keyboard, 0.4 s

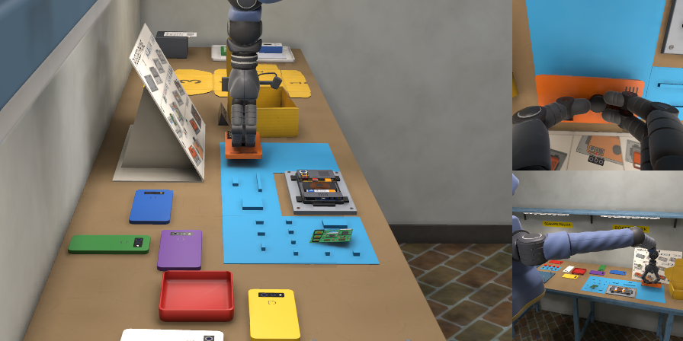R -15 586 1864, 1 100 -2, 4 -2 -100, 18, tips 0 -22 159, 15 18 161, -15 18 161. Base. Camera 622, 1 33 94, 100 -3 0

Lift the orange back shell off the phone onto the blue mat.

> a4 f21 w6 x15
